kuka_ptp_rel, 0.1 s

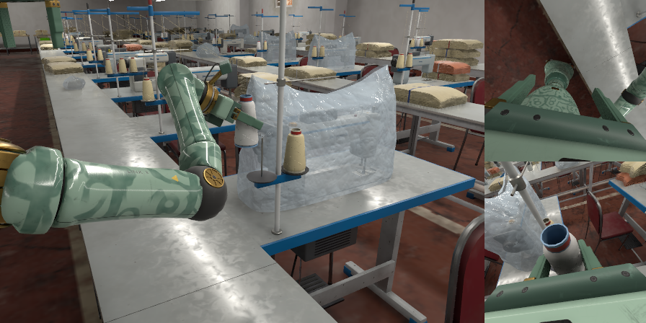R joints 69 36 -39 92 136 129 -167, 643 -406 342, 58 -64 -50, -74 -67 1, 49. L joints 148 0 -103 60 -89 134 -168, 412 -18 538, 0 0 -100, 0 -100 0, 110. Torso joints 329. Camera -205 -643 576, 89 28 -36, 29 -96 -1

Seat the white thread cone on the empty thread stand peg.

R: PTP_REL {A1 0.83, A2 -1.86, A3 0.96, A4 -4.05, A5 0.87, A6 -3.76, A7 0.92}
R: GRIP(39.1)
L: PTP_REL {A1 0.04, A2 0.00, A3 0.05, A4 0.07, A5 0.02, A6 -0.01, A7 0.09}
